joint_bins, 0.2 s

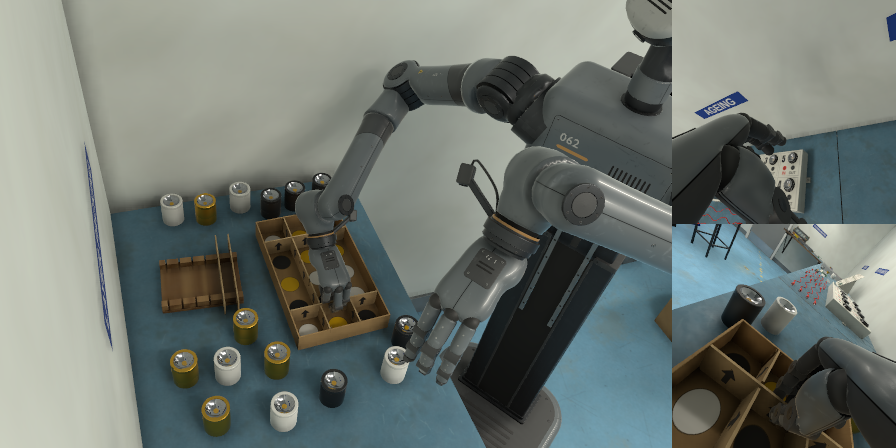R joints -24 60 -7 110 93 -48 -67, 362 -349 47, 5 7 -100, 49 87 8, 2, tips 17 38 124, 24 57 125, 6 56 124, -14 43 56. L joints 101 42 -64 74 -107 87 -127, 619 -19 535, 0 0 -100, -100 0 0, 96, tips 17 13 122, 29 -106 123, 6 -107 125, -18 -107 121. Torso joints 786. Base. Camera 1102 118 1186, -58 -39 -71, -63 77 9

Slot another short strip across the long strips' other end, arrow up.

128 128 128 128 128 128 128 16 128 126 128 128 131 128 128 131 128 128 128 129 128 128 128 129 128 128 128 255 128 128 128 128 128 128 128 128 128 128 128 128 128 128 128 128
